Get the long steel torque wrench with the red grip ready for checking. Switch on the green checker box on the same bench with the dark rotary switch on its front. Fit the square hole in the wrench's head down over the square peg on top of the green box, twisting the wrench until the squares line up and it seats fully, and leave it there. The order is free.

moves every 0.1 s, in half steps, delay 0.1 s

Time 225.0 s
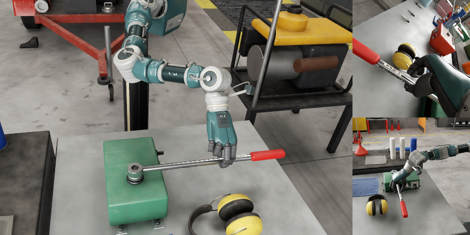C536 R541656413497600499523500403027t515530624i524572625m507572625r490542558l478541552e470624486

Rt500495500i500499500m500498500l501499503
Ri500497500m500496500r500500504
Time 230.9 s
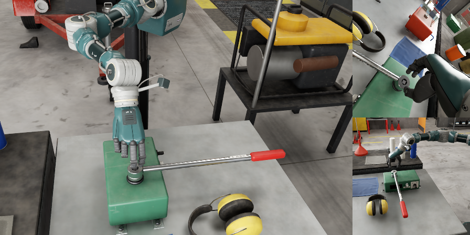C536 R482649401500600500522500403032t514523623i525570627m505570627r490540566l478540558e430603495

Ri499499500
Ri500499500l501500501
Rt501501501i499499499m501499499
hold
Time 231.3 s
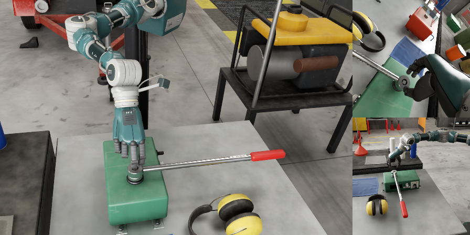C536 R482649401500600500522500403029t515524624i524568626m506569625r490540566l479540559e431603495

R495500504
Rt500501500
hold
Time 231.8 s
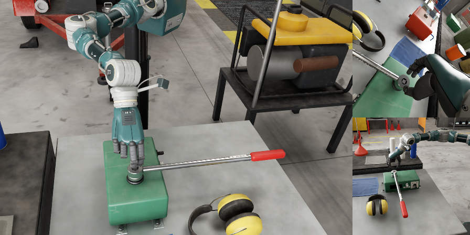C536 R481649401500600500522500402028t515525624i524568625m507568625r490540566l479540559e430603495

R522496537504494517500
R534494559507488526500
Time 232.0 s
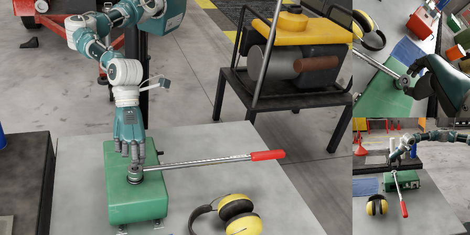C536 R482649403497600500523501403028t515525624i524569625m507568625r490540566l479540559e430602495

R543494571509486531500
R547494579508486536500
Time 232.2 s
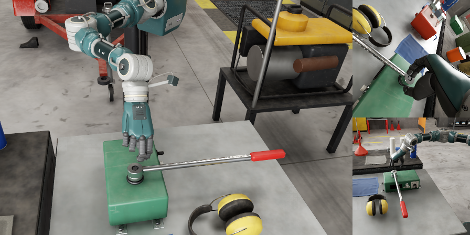C536 R485649409487599503527506404028t515525624i524569625m507568625r490540566l479540559e431603495

R547494579508486536500
R545494578508484536500
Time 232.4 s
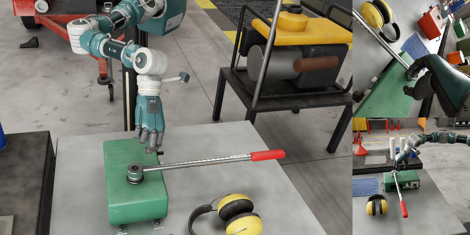C536 R490648416475597504530512405028t515525624i524569625m507568625r490540566l479540559e432605494

R545496578508484536500
R545498578510486537500e549530481
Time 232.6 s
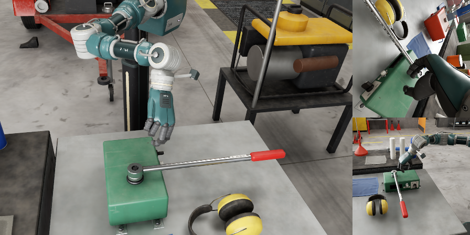C536 R494647424463593505534519408028t515525624i524569625m507568625r490540566l479540559e436608492

R543502574510486537500e557530481
R539512562510486537500
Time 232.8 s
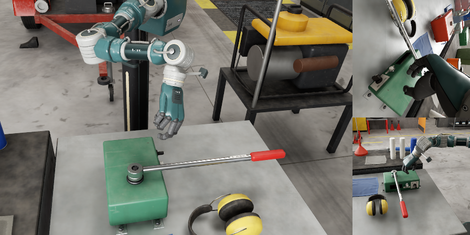C536 R497647430454589506535524409028t515525624i524569625m507568625r490540566l479540559e440611490

R535526550510484537500
R531540534508486536500
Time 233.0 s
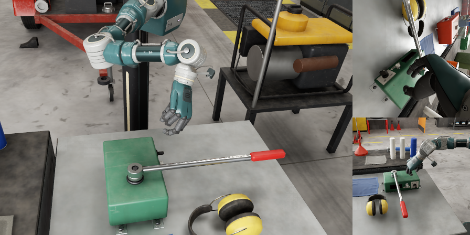C536 R502648437440580506536533413028t515525624i524569625m507568625r490540566l479540559e446614489

R527552524508486536500
R524560518508486536500
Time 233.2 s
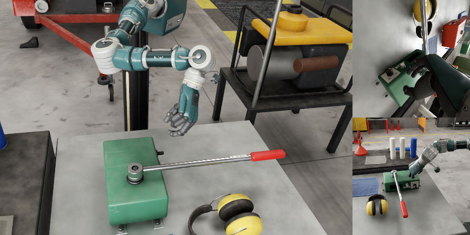C536 R504652440430572505536540416028t515525624i524569625m507568625r490540566l479540559e452618488

R522562514508484536500
R521562511508484536500
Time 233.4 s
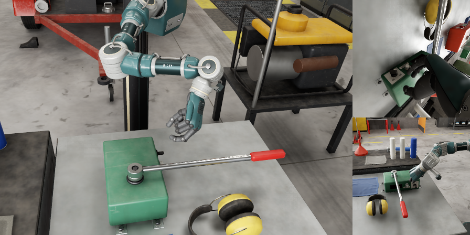C536 R506658441422562503534547419028t515525624i524569625m507568625r490540566l479540559e458622487

R521564511508484536500
R522564514508486536500
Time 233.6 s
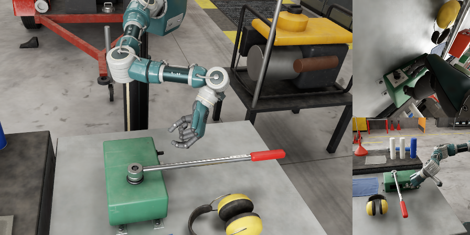C536 R508664442414552500532554422028t515525624i524569625m507568625r490540566l479540559e463625487

R520562513508486533500
R517552511506488528500
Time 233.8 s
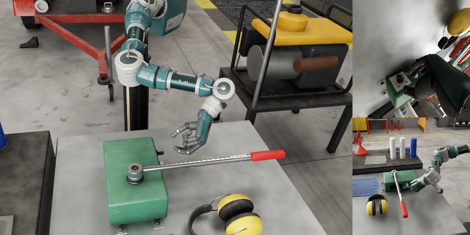C536 R510671443409540498529560426028t515525624i524569625m507568625r490540566l479540559e469628488

R512540507505490522500
R506520506
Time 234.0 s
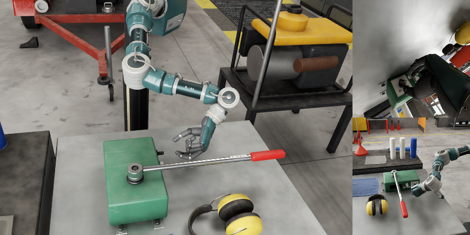C536 R512675443405532495526565428028t515525624i524569625m507568625r490540566l479540559e474631489

hold
R498498503
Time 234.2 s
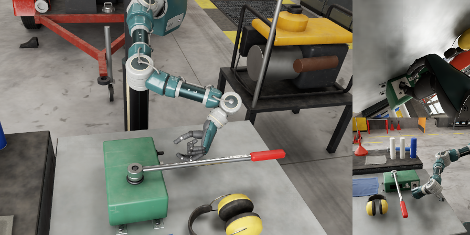C536 R513677443404529494525566429028t515525624i524569625m507568625r490540566l479540559e477633489

R498498503500500500500
hold
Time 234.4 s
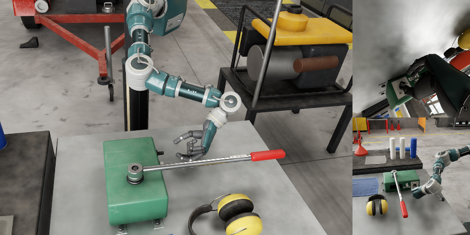C536 R513677443404529494525566429028t515525624i524569625m507568625r490540566l479540559e477633489

R490502501
R473508502
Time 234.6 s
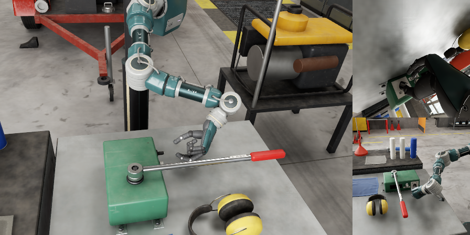C536 R512677443404529494525566429028t515525624i524569625m507568625r490540566l479540559e477633489

R455512500
R443516500
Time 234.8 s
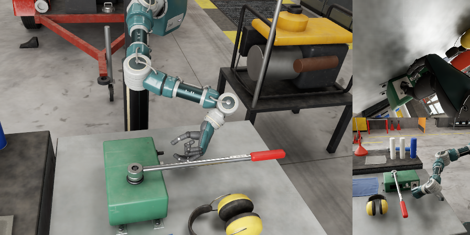C536 R509678443404528493525566429028t515525624i524569625m507568625r490540566l479540559e475633489

R446514499
R460510501
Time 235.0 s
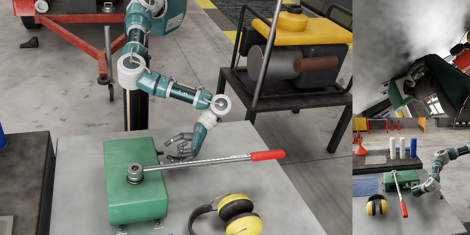C536 R503680443404528493525566429028t515525624i524569625m507568625r490540566l479540559e470633489

R478504501
R492502502
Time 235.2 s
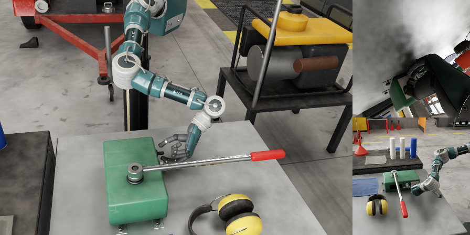C536 R500681443404529494525566429028t515525624i524569625m507568625r490540566l479540559e466632489

hold
hold
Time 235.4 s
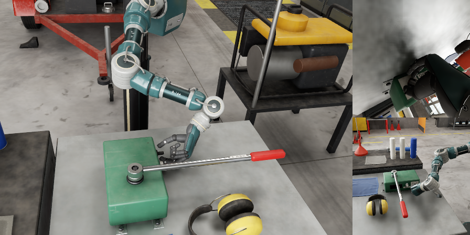C536 R499681442404529494525566429028t515525624i524569625m507568625r490540566l479540559e465632489

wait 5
R499498502
hold
hold
hold
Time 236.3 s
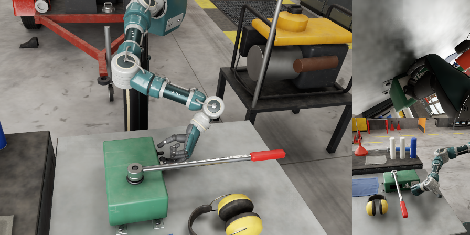C536 R499681442404529494525566429028t515525624i524569625m507568625r490540566l479540559e465632489

Rt500505500i500495500m500496500
hold
Rt500505500i500495500m500496500
